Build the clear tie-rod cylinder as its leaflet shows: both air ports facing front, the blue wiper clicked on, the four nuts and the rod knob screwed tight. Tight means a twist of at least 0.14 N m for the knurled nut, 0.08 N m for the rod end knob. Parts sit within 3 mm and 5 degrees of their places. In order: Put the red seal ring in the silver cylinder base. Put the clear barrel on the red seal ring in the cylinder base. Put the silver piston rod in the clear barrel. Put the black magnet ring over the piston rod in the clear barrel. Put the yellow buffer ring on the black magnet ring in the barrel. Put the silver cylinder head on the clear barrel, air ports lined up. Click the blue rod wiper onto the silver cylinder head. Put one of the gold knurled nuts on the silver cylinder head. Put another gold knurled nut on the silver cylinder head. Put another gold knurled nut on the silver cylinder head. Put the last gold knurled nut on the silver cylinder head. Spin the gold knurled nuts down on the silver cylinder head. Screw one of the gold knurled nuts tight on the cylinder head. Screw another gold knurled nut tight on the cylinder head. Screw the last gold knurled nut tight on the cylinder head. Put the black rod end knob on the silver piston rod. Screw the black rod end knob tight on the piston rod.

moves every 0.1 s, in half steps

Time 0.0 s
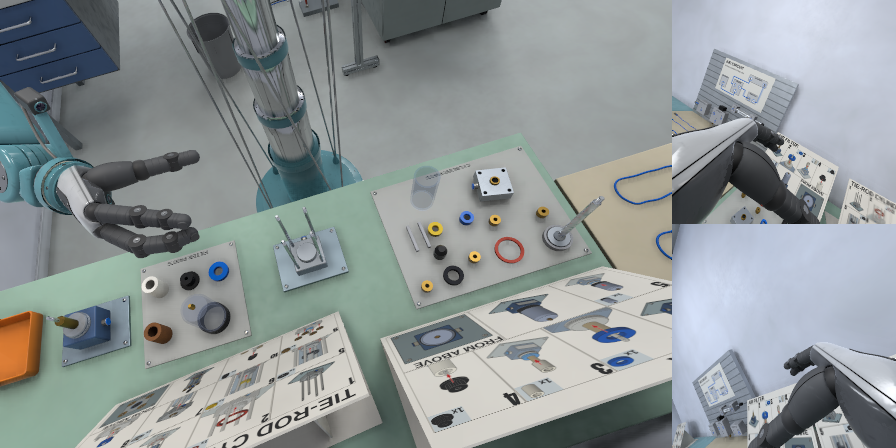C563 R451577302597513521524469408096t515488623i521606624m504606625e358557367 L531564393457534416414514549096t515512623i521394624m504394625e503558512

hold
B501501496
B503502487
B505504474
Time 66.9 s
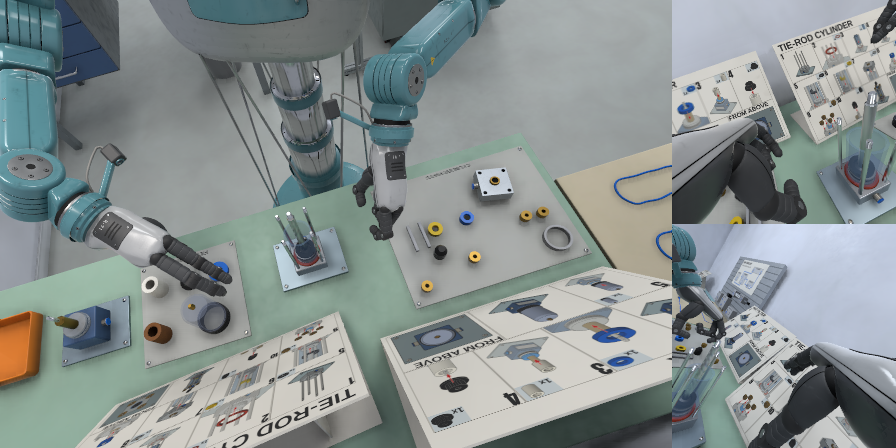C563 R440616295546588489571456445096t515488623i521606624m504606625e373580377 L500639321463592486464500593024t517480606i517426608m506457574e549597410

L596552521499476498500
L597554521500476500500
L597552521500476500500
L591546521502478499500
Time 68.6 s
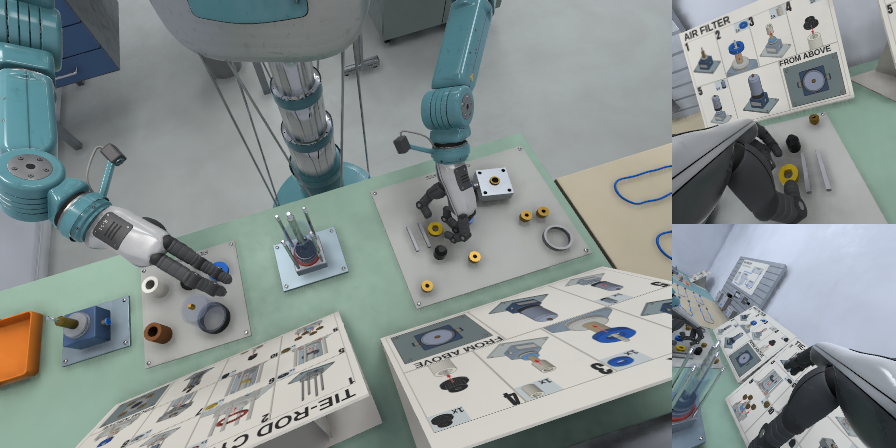C563 R440616295546588489571456445096t515488623i521606624m504606625e373580377 L530664327468592477441500581024t517480606i517426608m506457574e551594424

L497528499e486508494
L500514500e494504496
Le497502499
hold
hold
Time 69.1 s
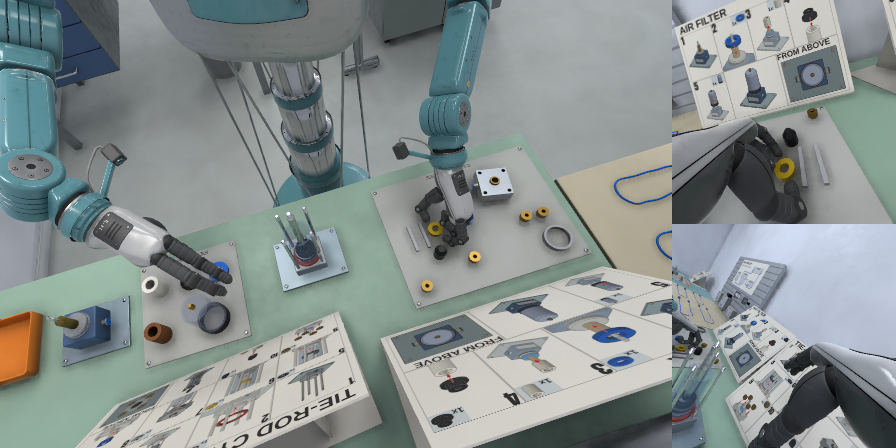C563 R440616295546588489571456445096t515488623i521606624m504606625e373580377 L530667327469592477441500581024t517480606i517426608m506457574e549595423

hold
Lt500496500i500505500
hold
Li500505500
Lt500497500i500505500
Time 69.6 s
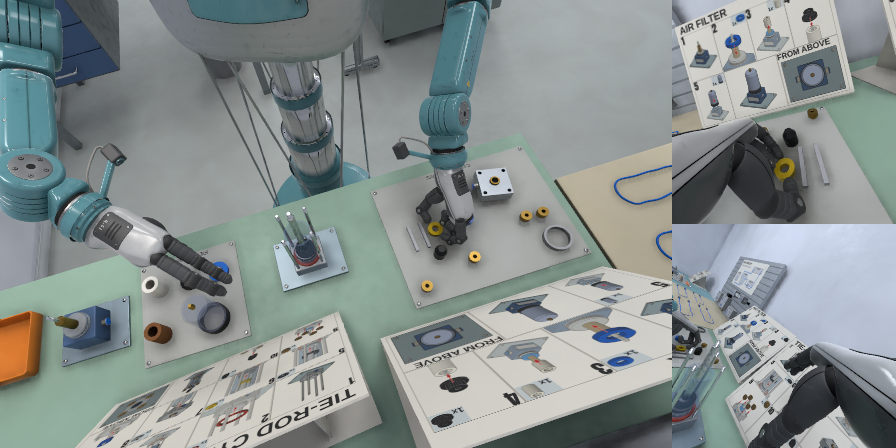C563 R440616295546588489571456445096t515488623i521606624m504606625e373580377 L530667327469592477441500581018t517477606i517431608m506457574e549595423

Li500505500
Lt501497500i501505500
Lt501497500i501505500
Lt500501499i500501499
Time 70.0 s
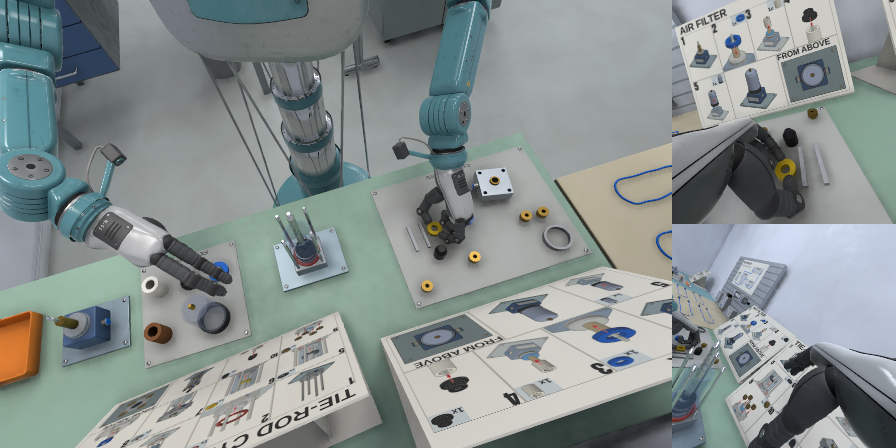C563 R440616295546588489571456445096t515488623i521606624m504606625e373580377 L530667327469592477441500581013t518475607i518435608m506457574e549595423

L500502500t499499499i500502498m500500499
Lt500497499i501504498m500500497
L500502500t500496499i501503499
L500504500t500496499i501505499m500500497
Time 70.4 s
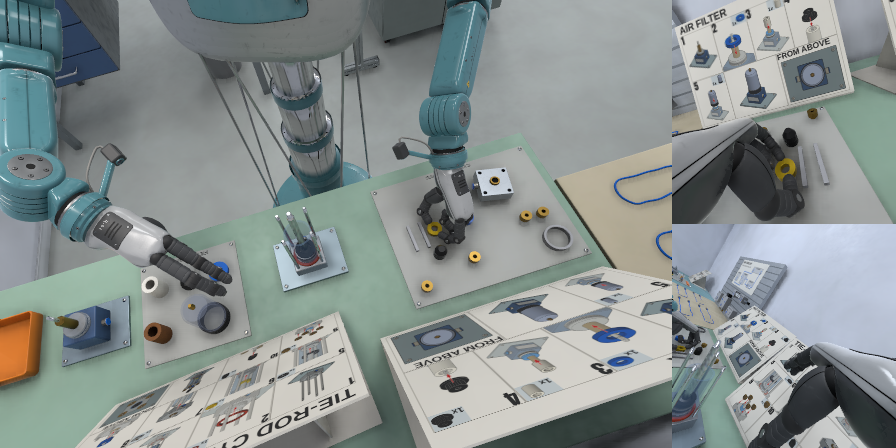C563 R440616295546588489571456445096t515488623i521606624m504606625e373580377 L530667327468592477441500581013t518474606i518435608m506457571e549595423

Lm500500497
L500502500m500500497
Lm500500497
hold
Lm500500497
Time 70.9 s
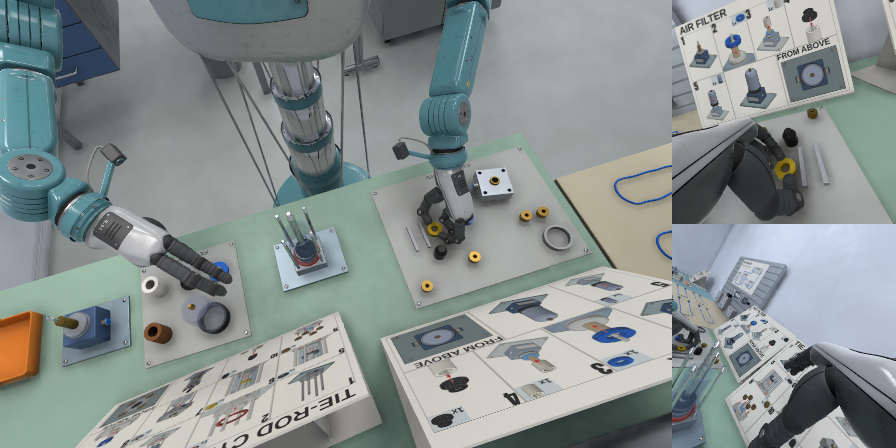C563 R440616295546588489571456445096t515488623i521606624m504606625e373580377 L530667327469592477441500581012t518473607i518435608m507456567e549596423

L500504500
Lm500500497
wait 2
L500492500m500499498
L500484500
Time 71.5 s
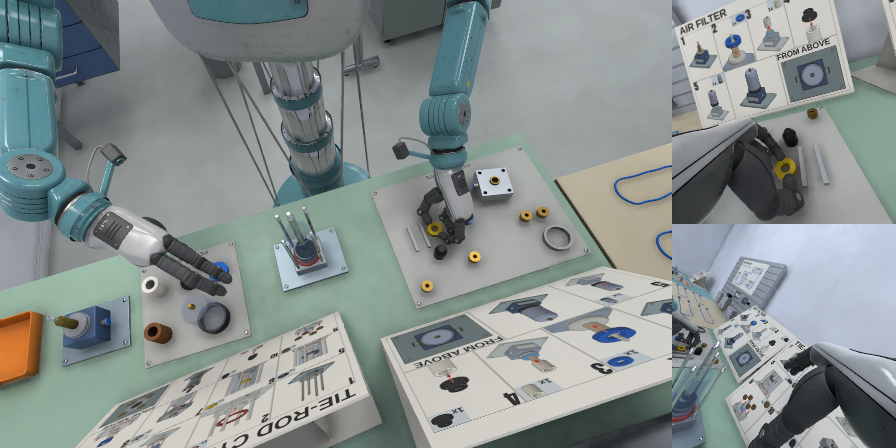C563 R440616295546588489571456445096t515488623i521606624m504606625e373580377 L530667327469592477441500581012t518473607i518435608m507456564e549595423

L500478500
L500476500
L500472500
L499470498
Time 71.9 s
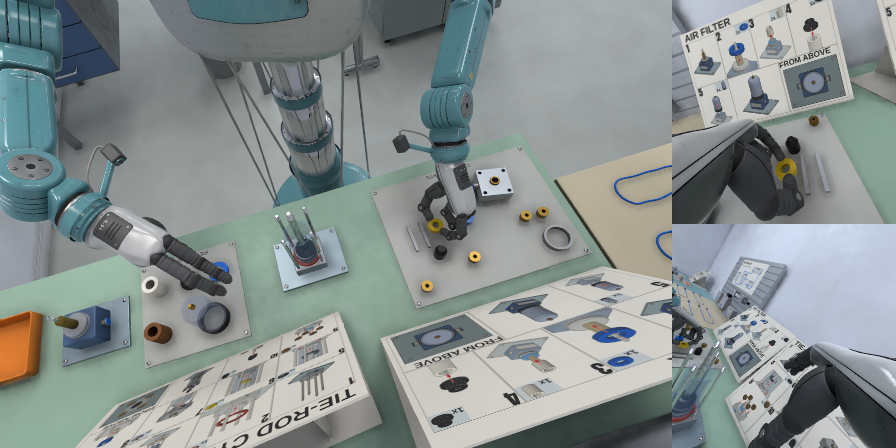C563 R440616295546588489571456445096t515488623i521606624m504606625e373580377 L530662327469592477441500581013t518473607i518435608m507455563e551594424

L493464499
L486454498500502500500
L470444493500506500500
L453440487500508500500
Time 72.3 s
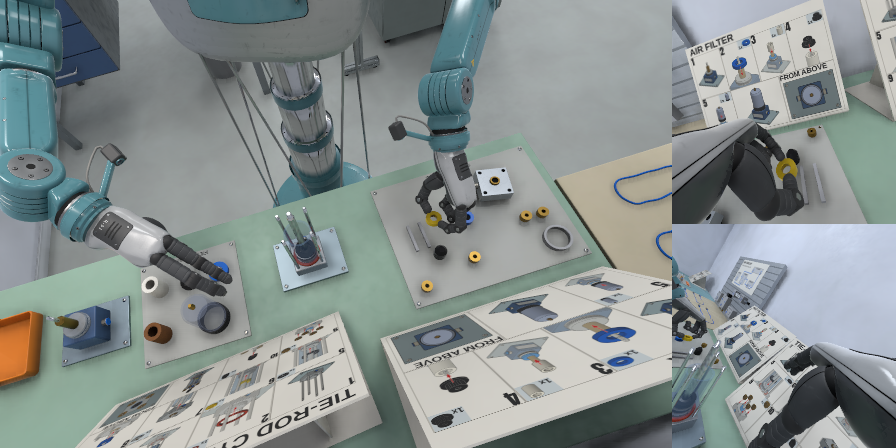C563 R440616295546588489571456445096t515488623i521606624m504606625e373580377 L527652326468592478442500582013t518473607i518435608m507455562e553593424

L432438485500510500500e495508476
L416440484500514500500e486514467
L411442482500514500500e478518460
L411444482500514500500
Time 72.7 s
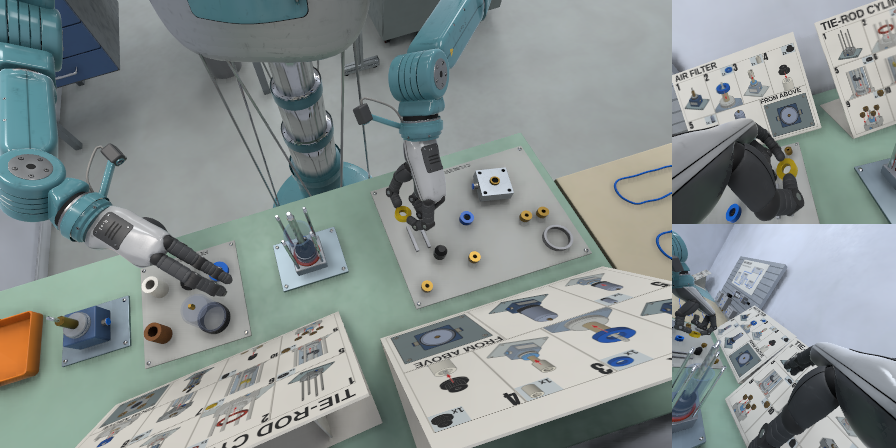C563 R440616295546588489571456445096t515488623i521606624m504606625e373580377 L511640323467592480450500586013t518473607i518435608m507455562e550596418

L411442484500516500500
L411442484501516502500
L410444485501514502500
L410444485500514500500
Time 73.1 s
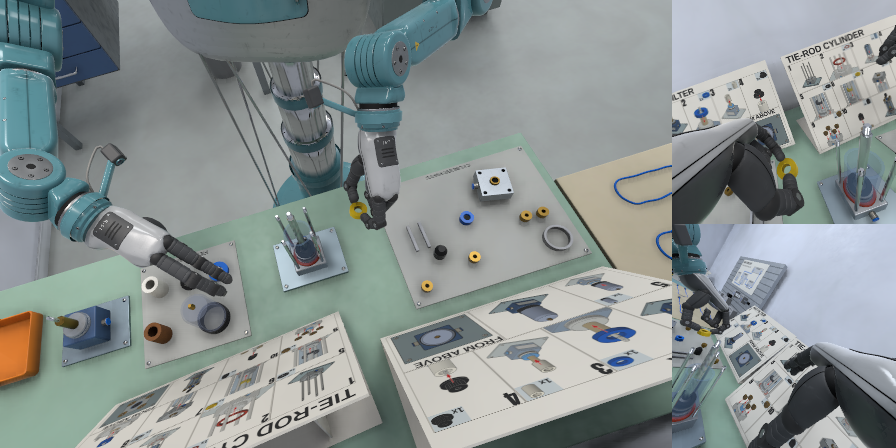C563 R440616295546588489571456445096t515488623i521606624m504606625e373580377 L492628320464592484459500591013t518473607i518435608m507455562e541600408

L411444482500514500500
L411444482500516500500e445506436
L416448484501514502500e448500436
L428458485501512502500e461494439
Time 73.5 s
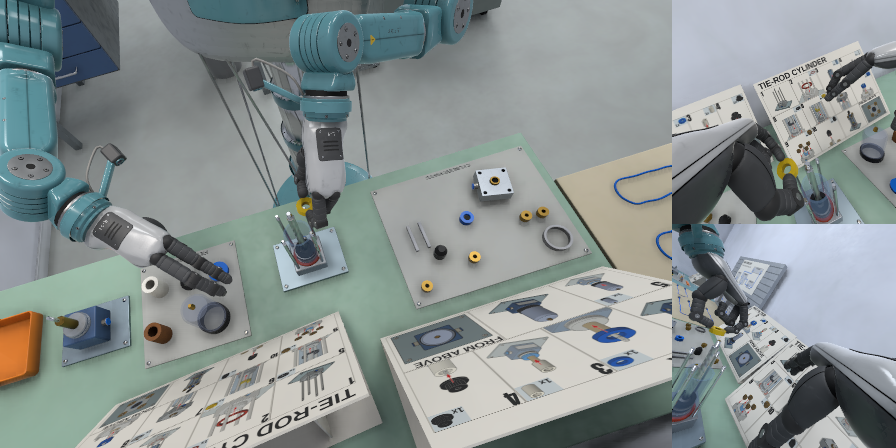C563 R440616295546588489571456445096t515488623i521606624m504606625e373580377 L474616316463592488469500595012t518473607i518435608m507455562e529602395

L454484489500508500500e486494458
L480508496e506496481
L498514501e512498496
hold
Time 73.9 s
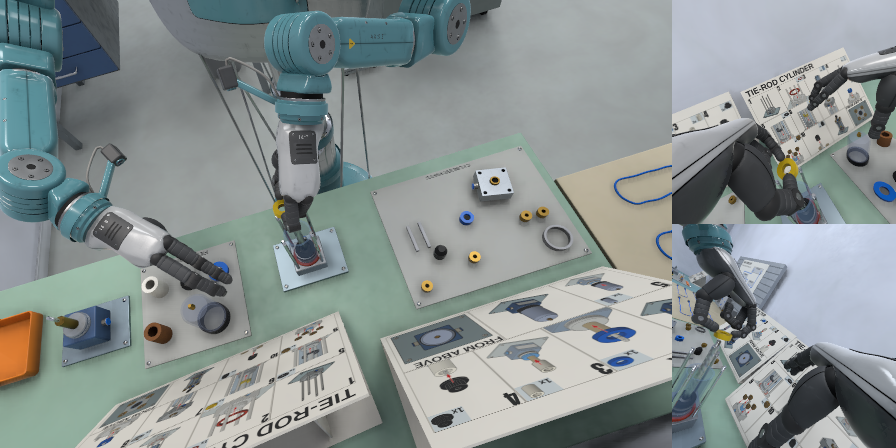C563 R440616295546588489571456445096t515488623i521606624m504606625e373580377 L468616315463592489472500596012t518473607i518435608m507455562e528601390

hold
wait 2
L500500500
hold
hold
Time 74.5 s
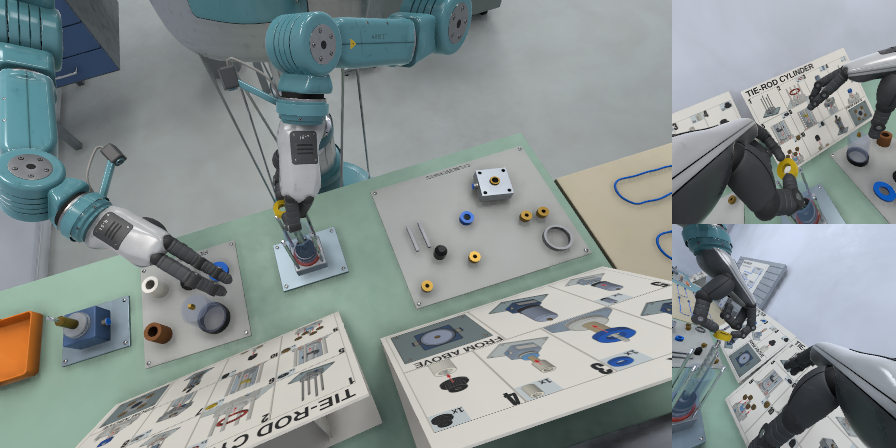C563 R440616295546588489571456445096t515488623i521606624m504606625e373580377 L468616315463592489472500596012t518473607i518435608m507455562e528601390

L502502499500504500500
L501502497500508500500
L504502498500512500500
L504502498500512500500
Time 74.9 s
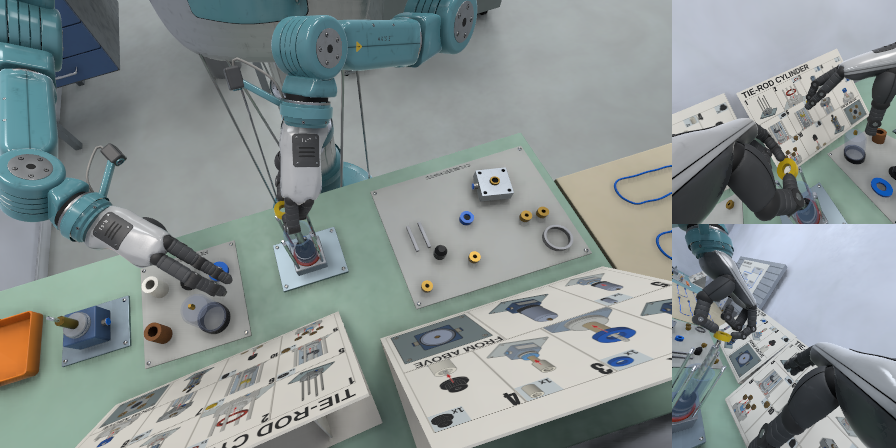C563 R440616295546588489571456445096t515488623i521606624m504606625e373580377 L468616315462592491478500598012t518473607i518435608m507455562e530600389

L504504498501512502500
L504504498501512502500
L504504498500512500500
L504504498500510500500
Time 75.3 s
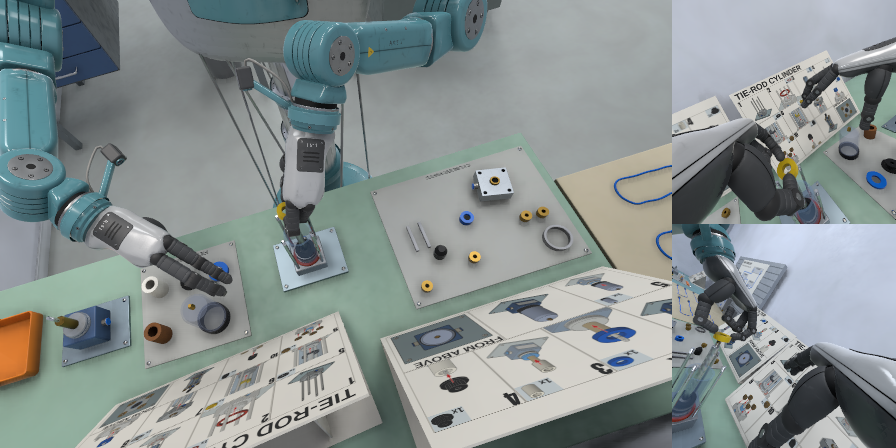C563 R440616295546588489571456445096t515488623i521606624m504606625e373580377 L469617315462592495486500599012t518473607i518435608m507455562e534599388

L502510499500508500500
L500516500
L499520503500502500500
L499520503
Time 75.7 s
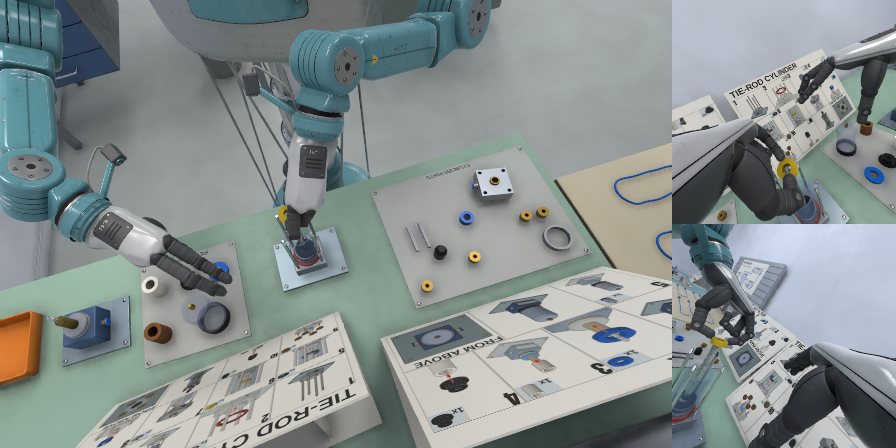C563 R440616295546588489571456445096t515488623i521606624m504606625e373580377 L469620315461592496489500599012t518473607i518435608m507455562e535599389

L501522502
L502524499
L501530497
L501536497
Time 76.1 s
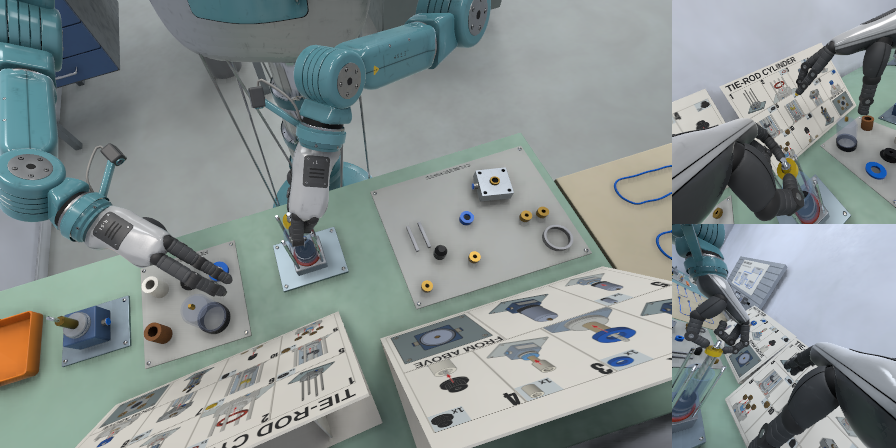C563 R440616295546588489571456445096t515488623i521606624m504606625e373580377 L469626314461592496489500599012t518473607i518435608m507455562e536599391

L500534500
L500528500
L500516500
L500506500
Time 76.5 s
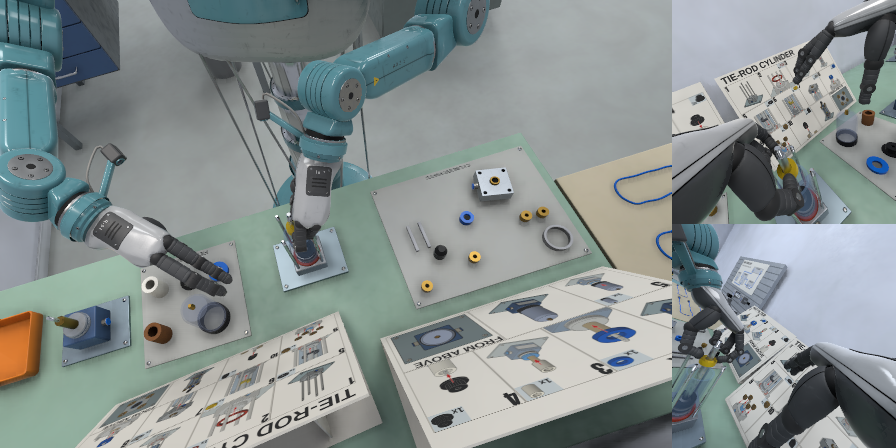C563 R440616295546588489571456445096t515488623i521606624m504606625e373580377 L469631314461592496489500599012t518473607i518435608m507455562e536600393

hold
L500500500
hold
Lt499499499i500503499
Lt499500500i500501500
Lt500501500i500499500
Lt500502500i500498500
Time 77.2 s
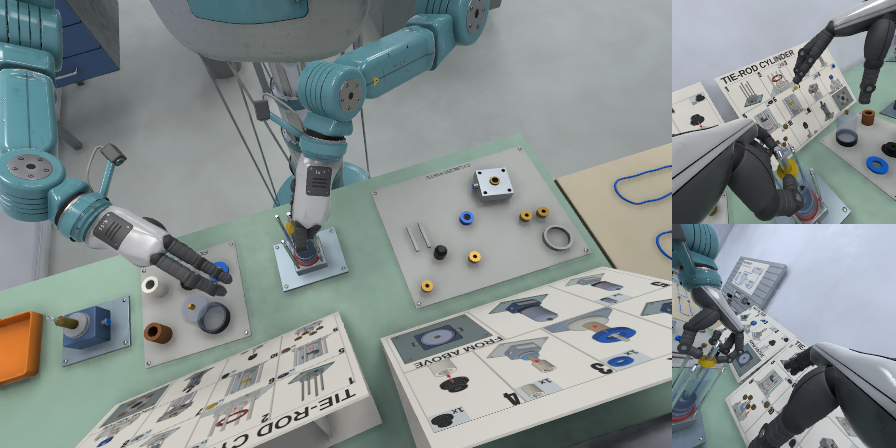C563 R440616295546588489571456445096t515488623i521606624m504606625e373580377 L469631315461592496489500599013t517474607i518435608m507455562e536600393

Lt500503500i500497500
Lt499505500i499494500m500501502
Lt499507500i499492499m500501506
Lt499505499m500501509
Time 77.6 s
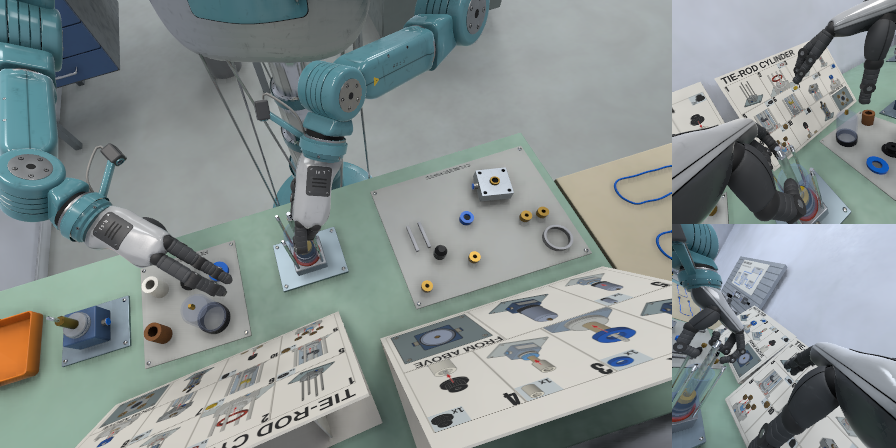C563 R440616295546588489571456445096t515488623i521606624m504606625e373580377 L469631314461592496489500599023t517480607i517428608m507457566e536600393

Lm500500508
Lm500500505
L500490500m500500503
L499472498
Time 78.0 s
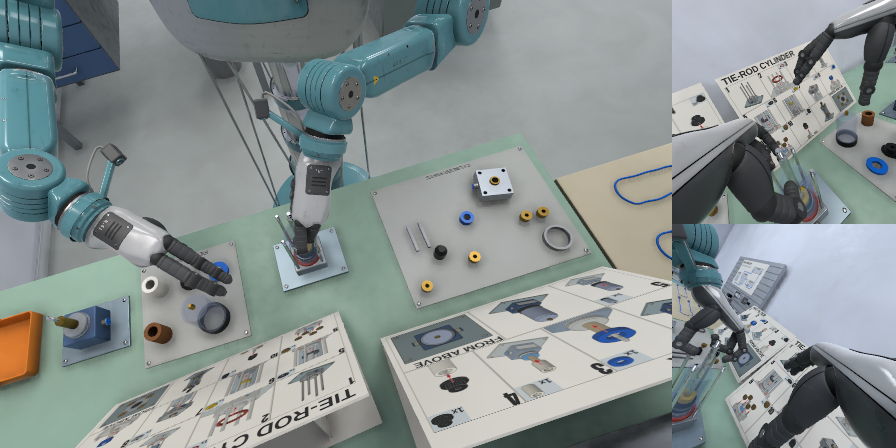C563 R440616295546588489571456445096t515488623i521606624m504606625e373580377 L469629314461592496489500599025t516481606i517426607m507457573e536600393

L501448497t501500500
L502428499e504492471
L501428502
L500446500
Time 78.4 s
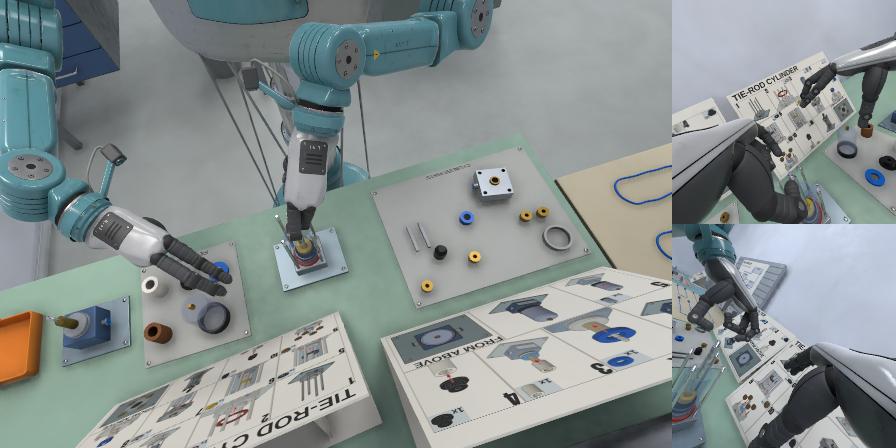C563 R440616295546588489571456445096t515488623i521606624m504606625e373580377 L469616314461592496489500599025t517481606i517426607m507457574e536599388

L498468501
L498486501
hold
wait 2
Lt500500501i500499502m500500501
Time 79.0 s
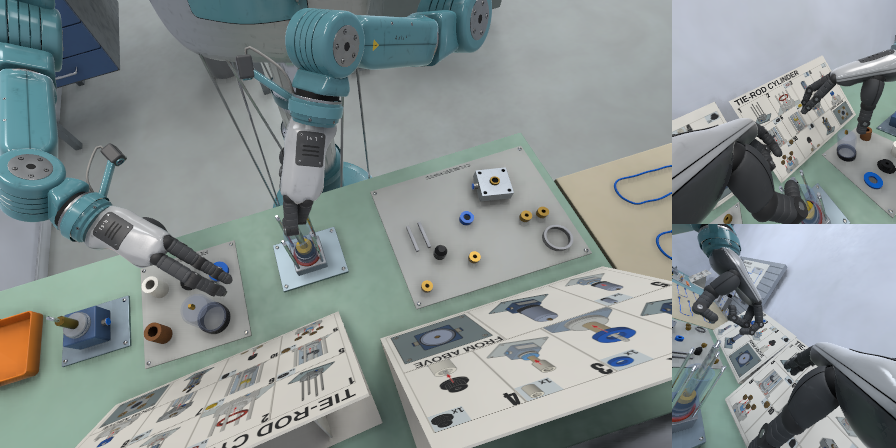C563 R440616295546588489571456445096t515488623i521606624m504606625e373580377 L469613314461592496489500599025t517481606i517426607m507457574e535598386

Lt502504508i500493510m499499512
Lt501513516i501481517m498490533
Lt499524516i503474514m499461547
Lt497526509i506479506m501440538
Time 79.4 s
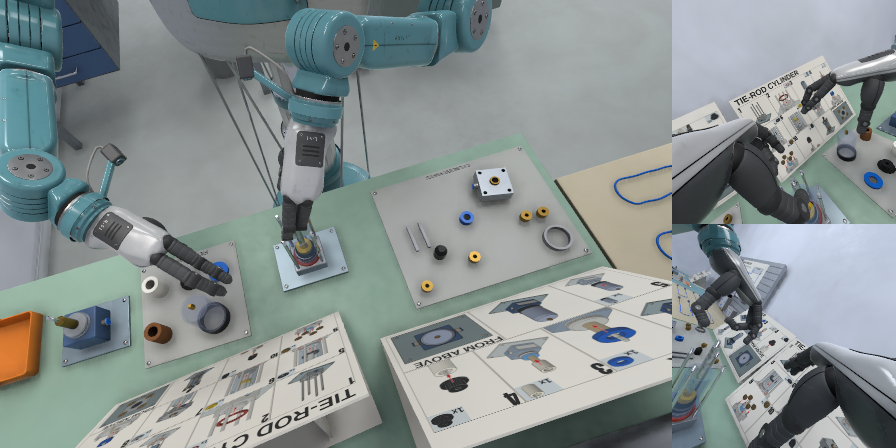C563 R440616295546588489571456445096t515488623i521606624m504606625e373580377 L469613314461592496489500599053t518494621i517405625m505447607e535598386

Lt500518502i506490500m502454518
Lt498508499i505496499m502473502
Lt499503499m500488499
hold
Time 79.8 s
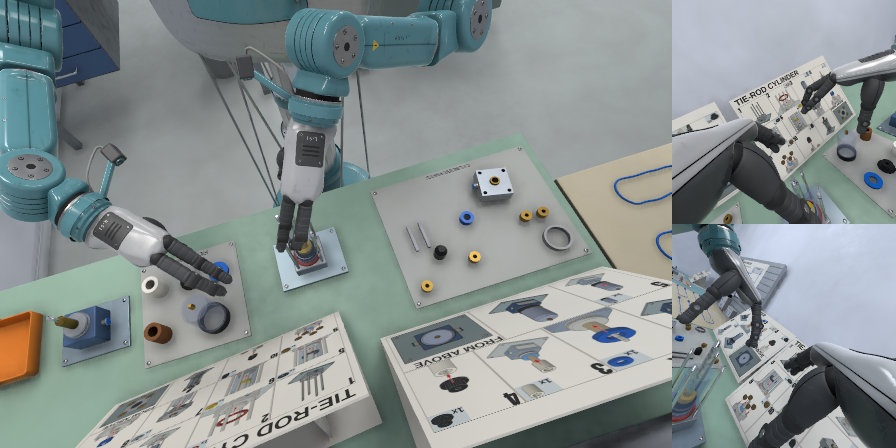C563 R440616295546588489571456445096t515488623i521606624m504606625e373580377 L469613314461592496489500599096t516512623i524395625m507397625e535598386

L508504503t499495501i500505501m500505500
L521508507501500497500t499491501i500511501m500506500
L544516516499500494500t499491501i500506501
L564524526500502491500t500494500i500504500m500505500
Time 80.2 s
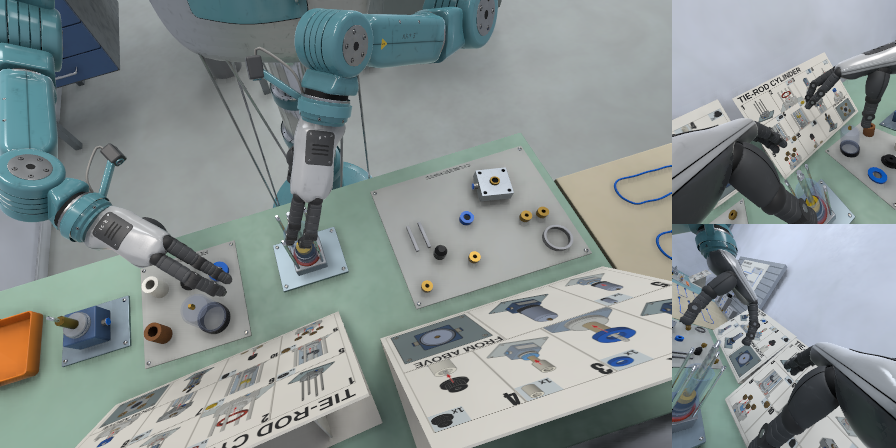C563 R439616295546588489571456445096t515488623i521606624m504606625e373580377 L474615316463593496489500599087t515504624i524403626m506400625e539598389

L580532531502502490500t500496501m500503500
L587534535502500490500t500488501i499507500m500508500
L590534538501500488500t500498500i500499500m500501500
L592536537501502488500t500503499i500499500e580460552
